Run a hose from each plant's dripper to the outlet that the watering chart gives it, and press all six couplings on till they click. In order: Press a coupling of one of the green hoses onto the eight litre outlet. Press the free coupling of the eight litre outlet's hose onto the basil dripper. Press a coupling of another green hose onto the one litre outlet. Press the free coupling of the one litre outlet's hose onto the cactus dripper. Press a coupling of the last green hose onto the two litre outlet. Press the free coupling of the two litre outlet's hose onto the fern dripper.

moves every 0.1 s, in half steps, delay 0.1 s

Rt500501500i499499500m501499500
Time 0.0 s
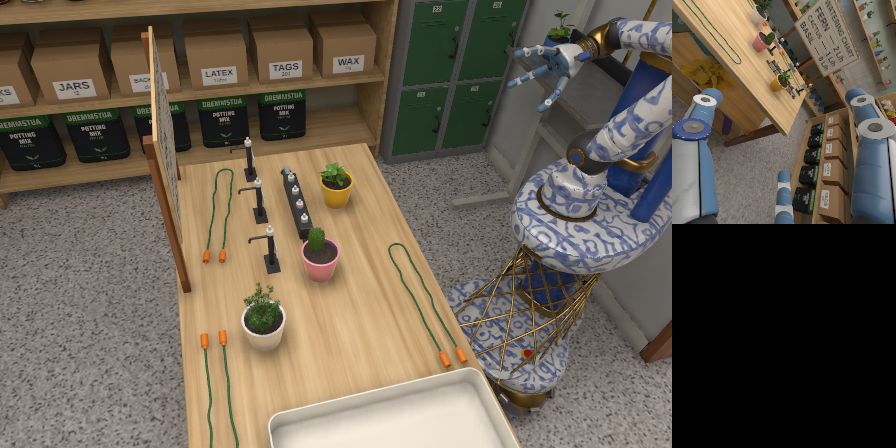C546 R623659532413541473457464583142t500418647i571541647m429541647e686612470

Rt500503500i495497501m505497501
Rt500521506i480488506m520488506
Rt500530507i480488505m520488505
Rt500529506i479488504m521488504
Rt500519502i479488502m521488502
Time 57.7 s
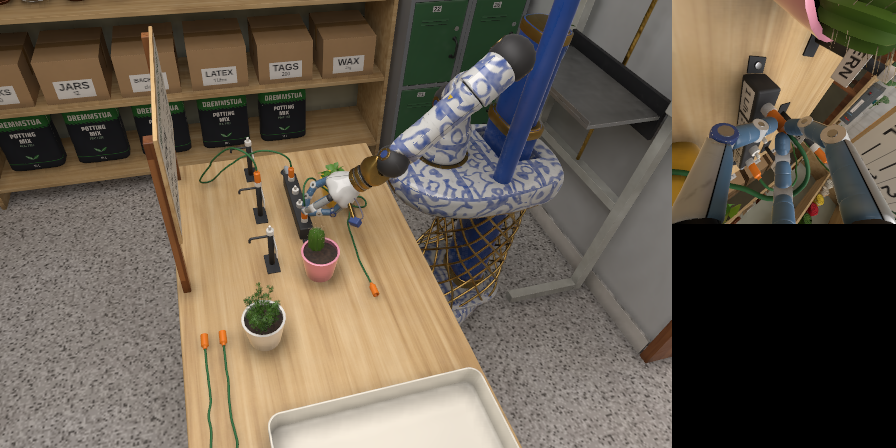C546 R490718472424565505435424499008t500483645i509504644m491503644e596626495

R500524500t500497502
hold
R494518499m514492492
R492508499
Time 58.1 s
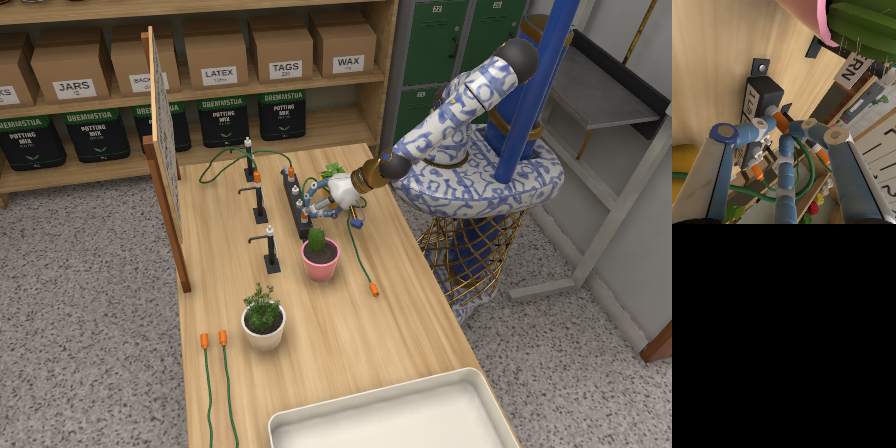C546 R491719472424565505435424499014t500481647i509510645m491509644e597627493

R492498500
R494490501
R496488501
R498490502t500501499
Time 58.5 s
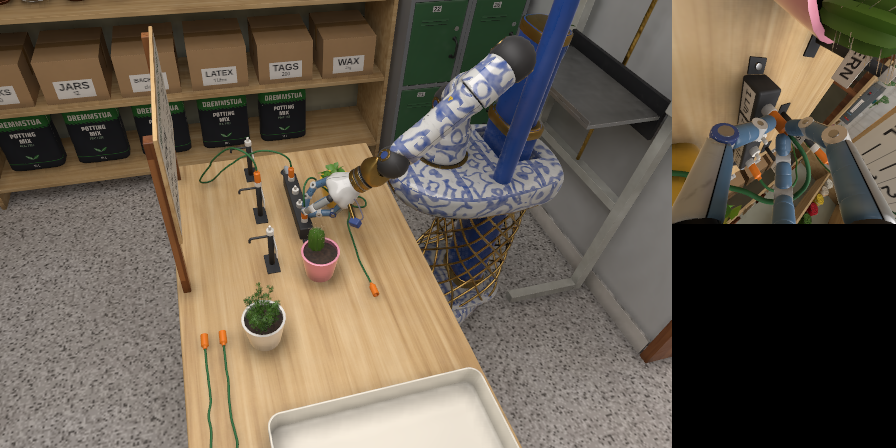C546 R490718472424565505435424499010t500480647i509504644m491503643e596626495

Rt500502498i484496490
Rt500504497i484498491m513499493
Rt500505497m513498493
hold
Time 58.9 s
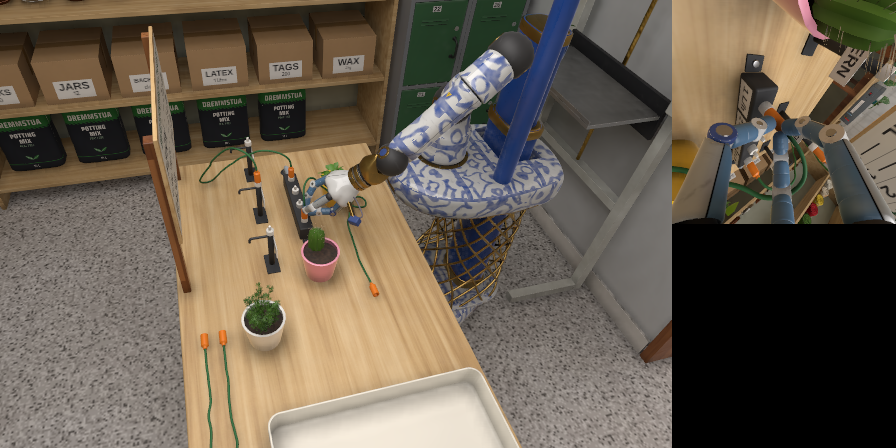C546 R490717472425566505434425499007t500482645i508501643m492500643e595625496

Rt500504499m513497493
Rt500494500i503503500m496503500
Rt500486499i508505499m492505499
Ri508505499
Rt500491500i508505499m492505499
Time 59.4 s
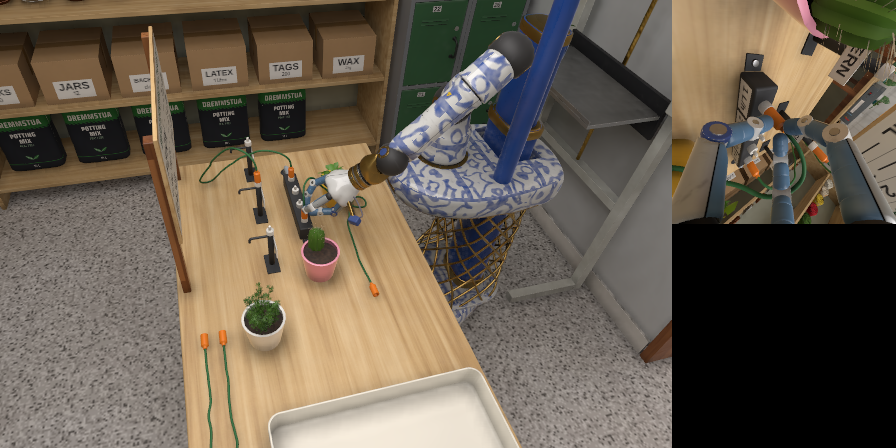C546 R490716472425566505434425499017t500474645i512503642m488502642e595624496

Rt500500502i509506503m492507503
Ri504505504m496506504
Ri501503504m499504504
Rm501502503
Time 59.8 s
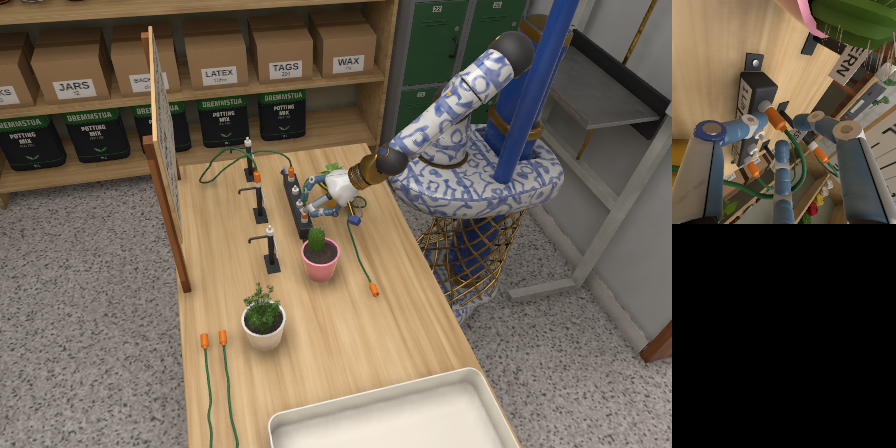C546 R490716472425566505434425499033t500471646i520510645m480509644e595625496

Ri498500502
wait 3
R504496499
R511490498
R518482499
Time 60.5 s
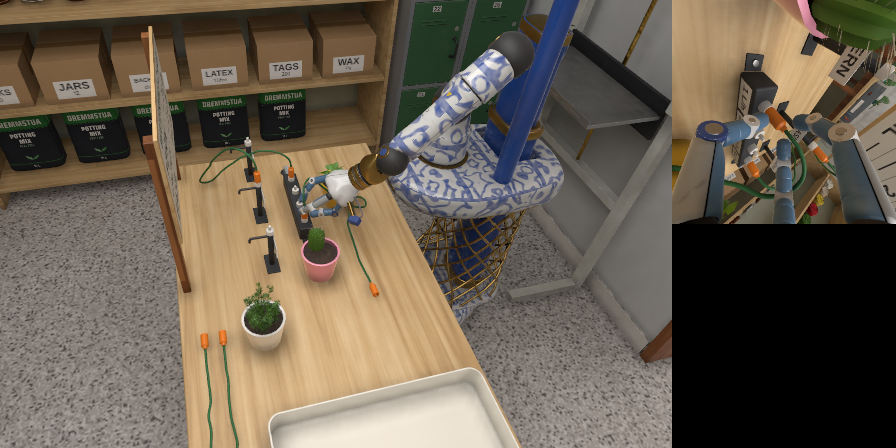C546 R490716472425566505434425499031t500472646i518510647m481510646e595624496

R524474501
R531468500
R535462499
R539456497
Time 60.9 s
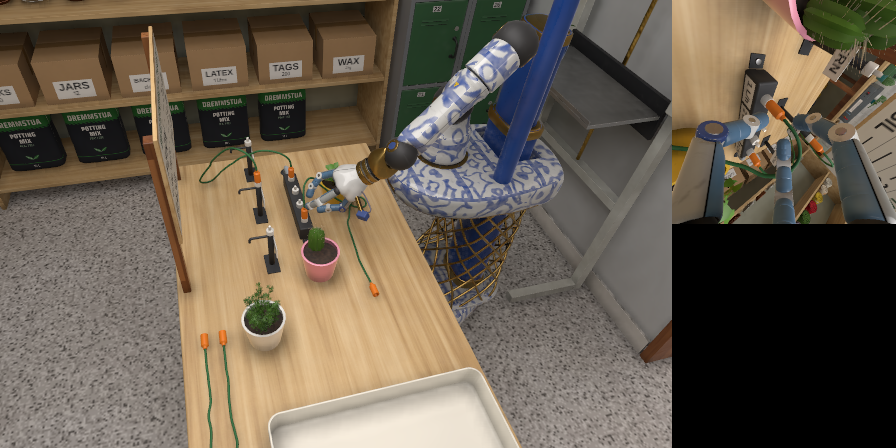C546 R495711472425566504434425499031t500472646i518510647m481510646e598620502

R544452496
R547448497
R549448497500500500500
R542458496496502497500
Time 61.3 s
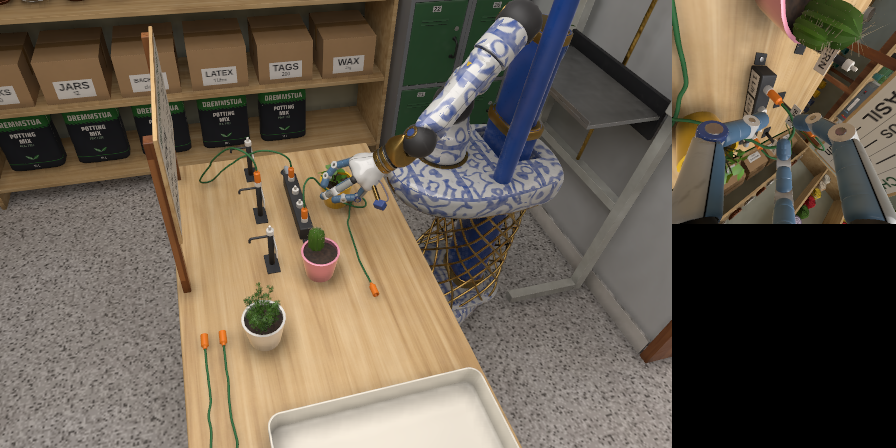C546 R504701471425566504434425499031t500472646i518510647m481510646e601613514

R532472492491504494500
R528484483483508491500
R529492475478512488500
R529504467471516482500
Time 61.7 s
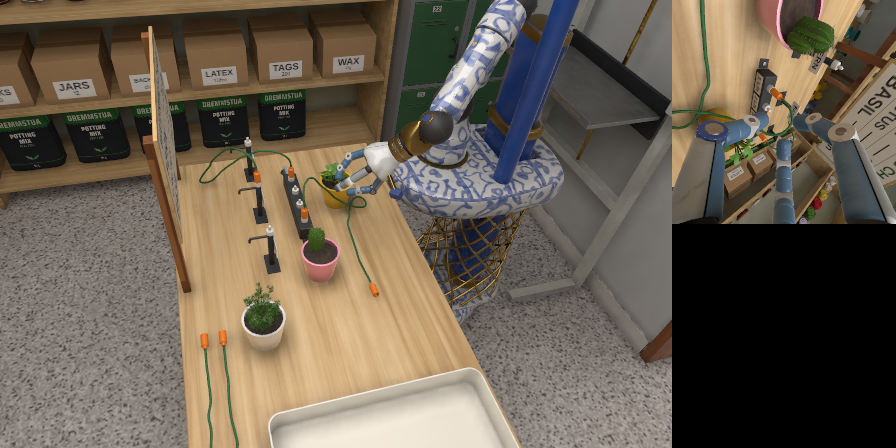C546 R512694469428569501431428506031t500472646i518510647m481510646e599609524

R524514462464520475500
R520520459459524470500
R518522459457526467500
R516522458459526468500
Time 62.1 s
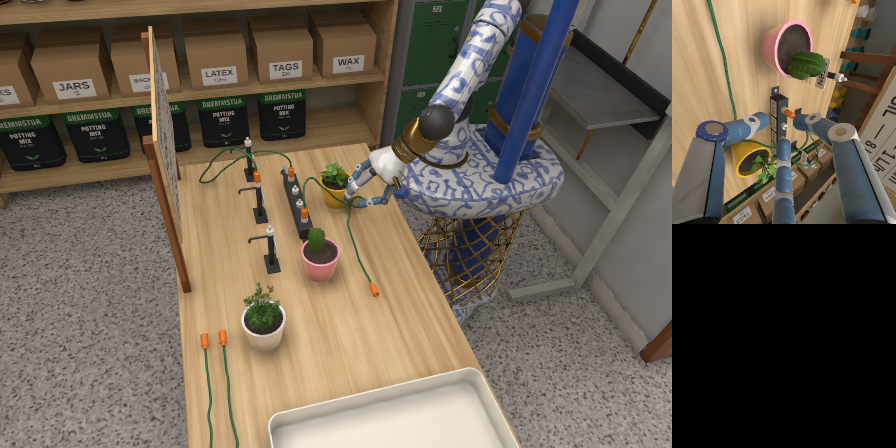C546 R518697462439579493423444532031t500472646i518510647m482510646e596608525

R516522460460528466500
R515522462460528462500
R515522464463528460500
R513522464465530461500
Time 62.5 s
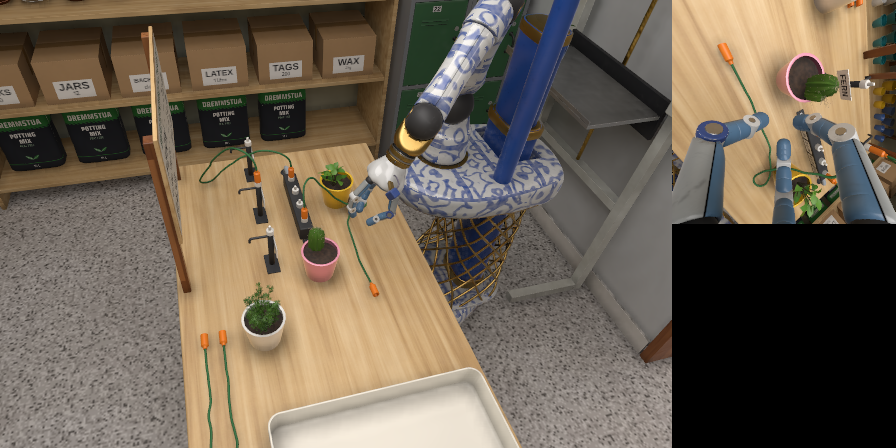C546 R522702453457588479423476559031t500472646i518510647m482510646e591608524

R515524462467530459500
R515530464469530458500
R513532464472530456500
R511534465473528458500
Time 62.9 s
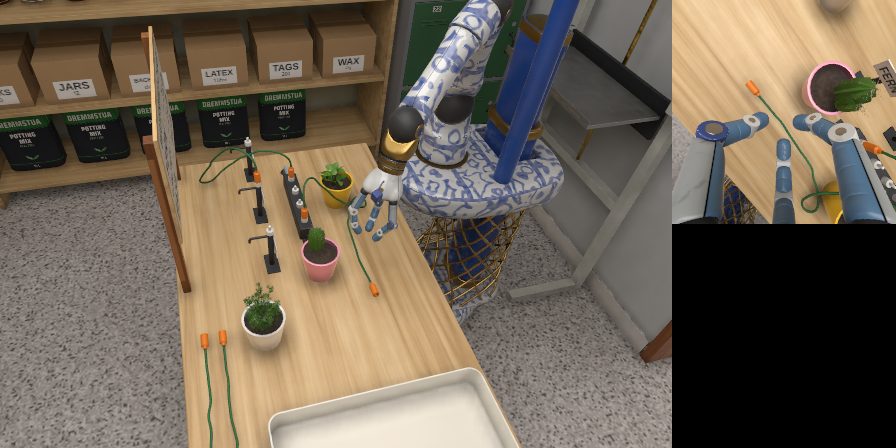C546 R526708445477591466436512576031t500472646i518510647m482510646e585610520

R510536469477524461500
R509536475482520466500
R506536479485518471500
R503532484490512478500
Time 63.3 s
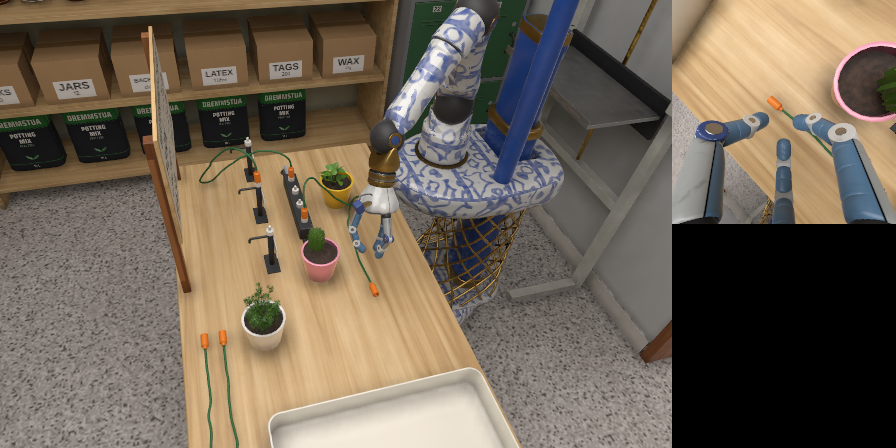C546 R528715438495589454458540582031t500472646i518510647m482510646e577613515

R502528490493508484500
R501522492494506491500
R501518494497504495500
R500510498
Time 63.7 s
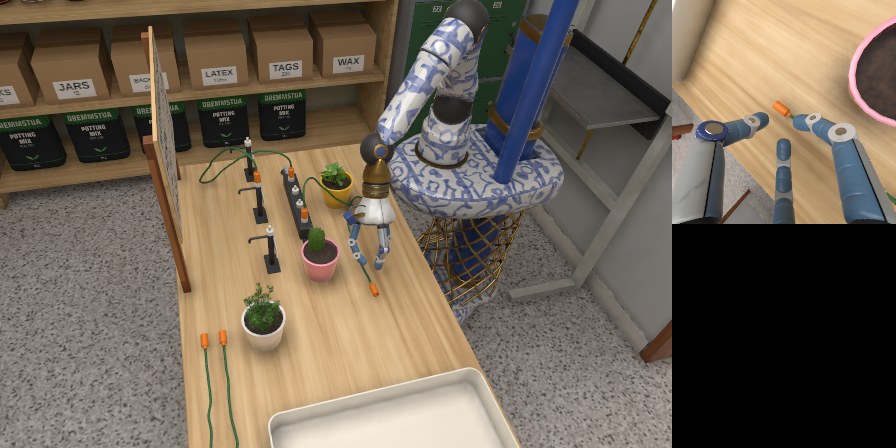C546 R529721434502586449470549582031t500472646i518510647m482510646e572615511

hold
hold
R501510494501504496500
R501522486502508490500
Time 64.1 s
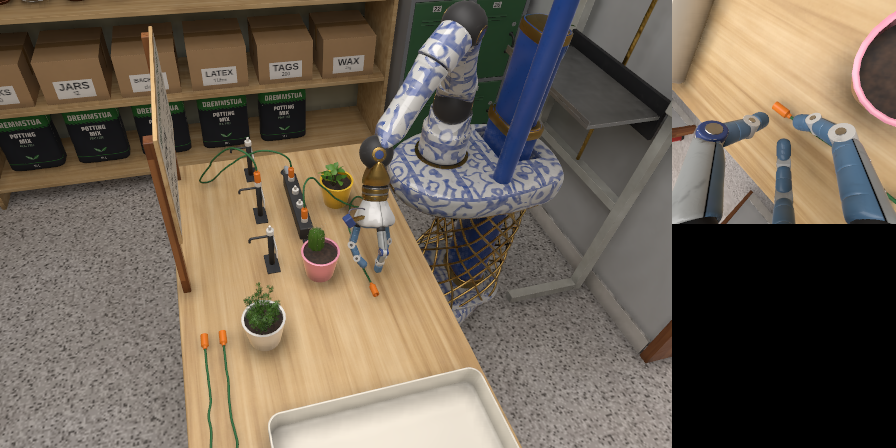C546 R529723434503586449471549582031t500472646i518510647m482510646e571616511

R500530480503510486500
R500530480503512486500
R501528486502512488500
R502526490501508492500
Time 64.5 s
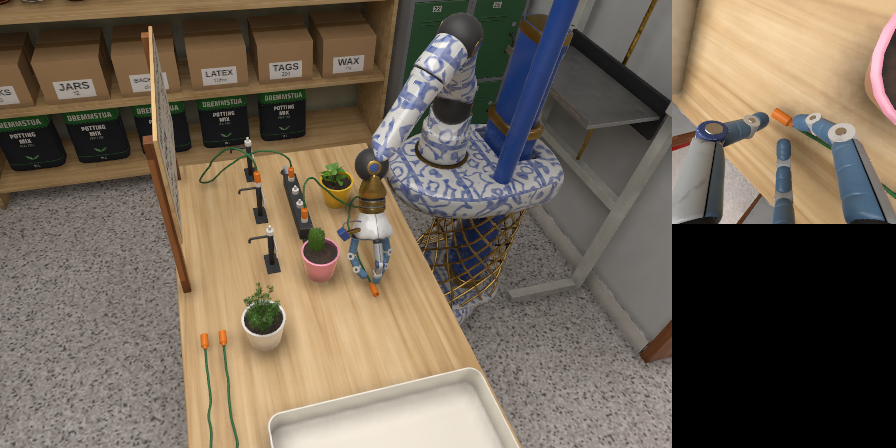C546 R529729430507587451482550585031t500472646i518510647m482510646e569620505

R501524492
R500524492
R499520494
R500516498
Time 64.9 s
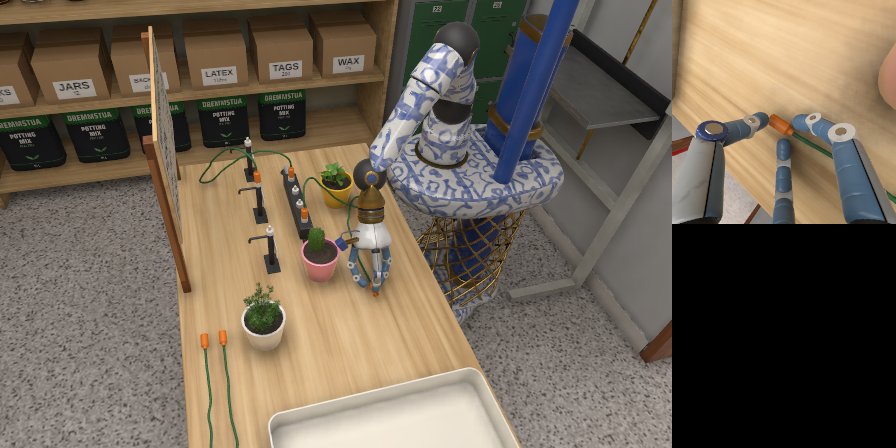C546 R530734428508587451486550586030t500472646i518510647m482510646e567623501

Ri501502500
R500510498i502505501m500504502
R501508496500500498500i503509502m500507503
Ri504512503m499510504
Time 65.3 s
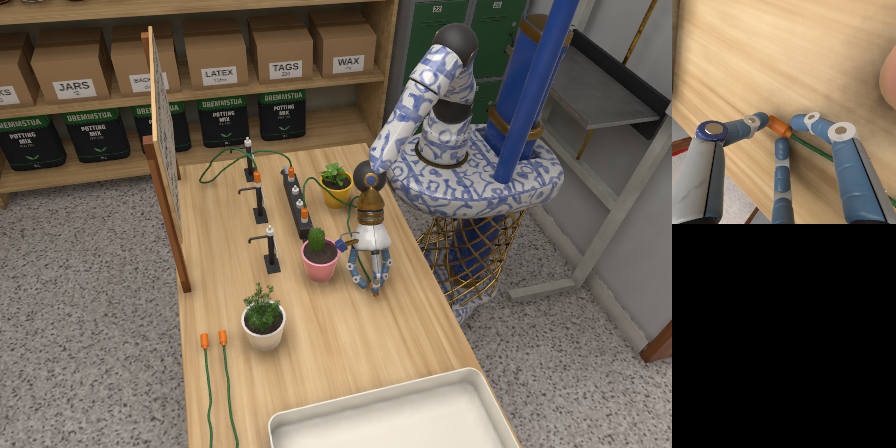C546 R530735428508587451486550585028t500472646i517508645m483507645e566624501

Ri504514503m498513504
Ri504515504m496514504
R500510500
R500508502
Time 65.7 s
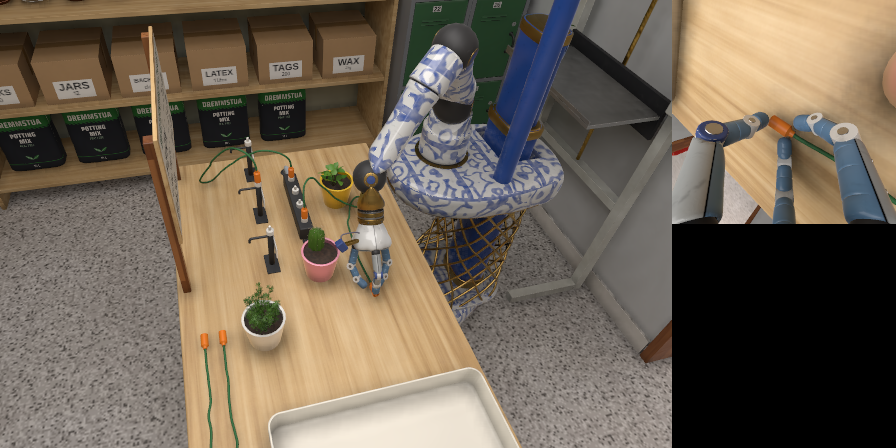C546 R530734428508586451486550585030t500472646i518511646m484510647e566624501

hold
Ri500498500m497499499
Ri501497500m495498499
R500510502i501496499m494498498
R502506498500500500500t500502500i492495500m506495500
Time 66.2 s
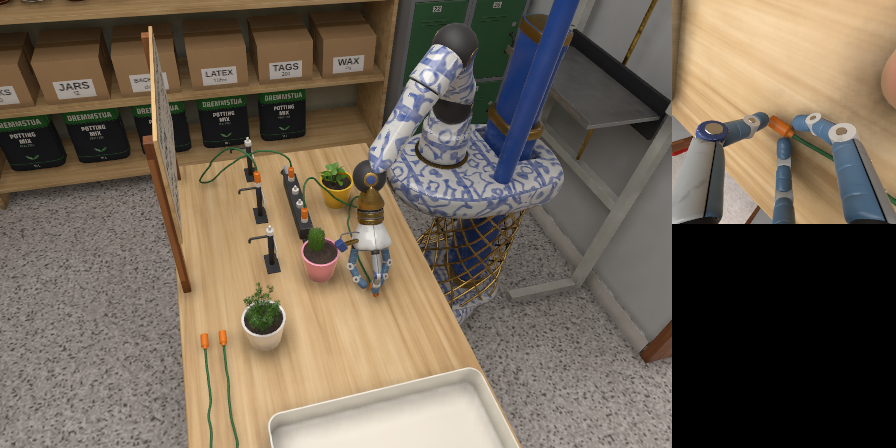C546 R529734428508587451486550585029t500472646i517509646m482509646e566624501

Ri486494495m515493495
R500502500i487495496
Ri492498497m510498496
Ri492499497m508500497
